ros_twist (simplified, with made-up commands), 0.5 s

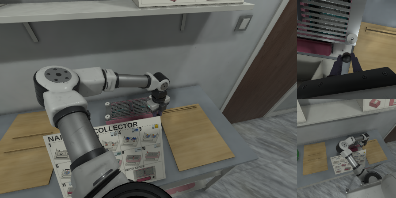R 685 -161 111, -1 0 -100, 40 -92 0, 26. Base. Camera 250 -17 674, 70 -15 -69, -21 -98 0

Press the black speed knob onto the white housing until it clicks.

twist: {linear: {x: -0.007, y: 0.022, z: -0.052}, angular: {x: 0.00, y: 0.00, z: 0.00}}
gripper: {position: 0.018}
cmd_vel: {linear: {x: 0.000, y: 0.000}, angular: {z: 0.000}}
